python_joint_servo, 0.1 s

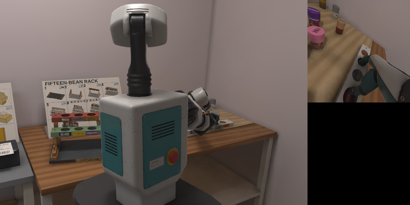R joints 35 58 46 14 -75 73, 357 -815 31, 10 -3 -99, -23 -97 0, 72, tips 15 3 125, 23 90 126, 7 90 125, -10 41 58, -21 40 53. Torso joints 290. Base. Camera -565 498 612, 69 -66 -28, -68 -73 4
arm.servo_j([0.619, 1.018, 0.811, 0.240, -1.308, 1.272])
arm.gripper.move(0.072)
arm.move_thumb(0.015, 0.003, 0.125)
arm.move_index(0.023, 0.090, 0.126)
arm.move_middle(0.007, 0.090, 0.125)
arm.move_ring(-0.010, 0.041, 0.058)
arm.move_little(-0.021, 0.040, 0.053)
torso.move(0.290)
base.move(0.000, 0.000, 0.000)

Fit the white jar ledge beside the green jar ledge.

arm.servo_j([0.628, 1.016, 0.801, 0.236, -1.304, 1.267])
arm.gripper.move(0.057)
arm.move_thumb(0.016, 0.025, 0.123)
arm.move_index(0.024, 0.081, 0.126)
arm.move_middle(0.006, 0.080, 0.124)
arm.move_ring(-0.010, 0.041, 0.057)
arm.move_little(-0.021, 0.040, 0.052)
